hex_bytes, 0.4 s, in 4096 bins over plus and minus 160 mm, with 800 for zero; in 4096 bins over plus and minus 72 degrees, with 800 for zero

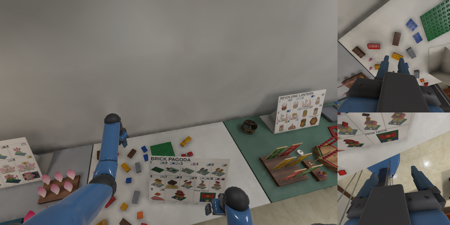R 220 774 121, 0 100 0, 100 0 -3, 94. L -284 796 476, 0 100 0, 89 0 -46, 28. Base. Camera 977, 0 73 68, 100 0 0

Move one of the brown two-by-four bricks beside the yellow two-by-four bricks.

800800800800800800000800800800800800800B3097676F808
